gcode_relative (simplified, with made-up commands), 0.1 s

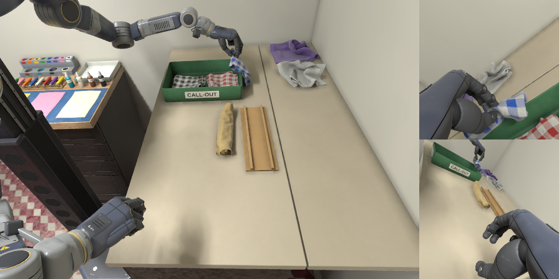R 377 -359 123, 11 34 -93, 52 78 35, 38, tips 15 20 124, 24 73 126, 7 73 125, -10 40 66, -21 39 60. L 635 399 131, 35 -4 -93, -93 5 -35, 0, tips 13 -40 124, 23 -53 125, 6 -55 126, -10 -43 56, -22 -42 51. Base. Camera 602 -631 641, -8 71 -70, 100 4 -7

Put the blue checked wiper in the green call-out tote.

T1 G91 G1 X0.0 Y0.0 Z0.0 A0.0 B0.0 C0.0 S38.1
T2 G91 G1 X-2.9 Y0.4 Z-1.5
